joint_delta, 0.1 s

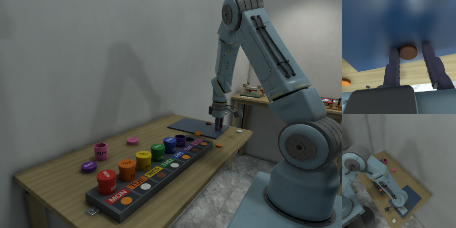R joints 19 34 -26 118 16 39 -73, 405 -278 20, 0 -1 -100, 0 -100 1, 32. Torso joints 482. Base. Camera 73 586 343, 54 -79 -28, -82 -57 3

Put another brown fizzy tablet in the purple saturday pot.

R500501500500501498500490 B500500500
